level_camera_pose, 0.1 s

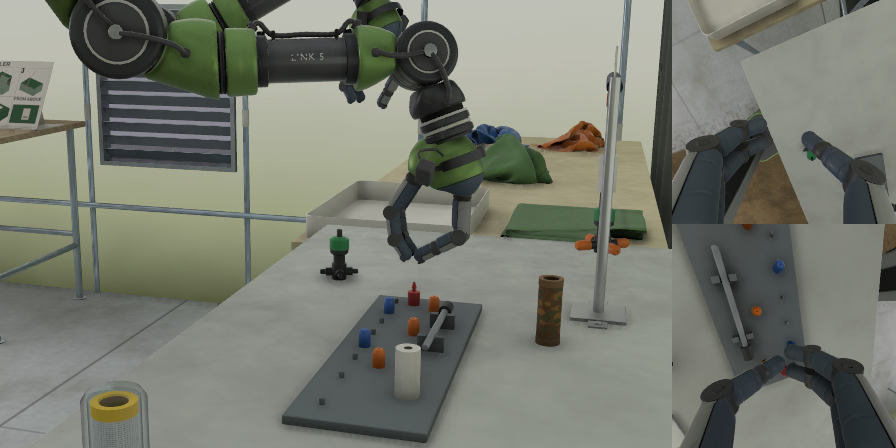R 100 282 1081, -28 95 9, -89 -30 34, 0, tips 0 -8 141, 12 9 144, -12 9 144. L 54 126 1475, -8 99 7, 75 10 -65, 38, tips 0 28 145, 12 -27 147, -12 -27 147. Base. Camera 380, 0 22 97, 100 -1 0
R525570520472595509411470534000t500500500i500500500m500500500 L514532619492599507575510435038t500500500i500500500m500500500 B500500500

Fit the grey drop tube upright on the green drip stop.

R531572507468594509410466528019t500489505i500509503m500509503 Lt500500501
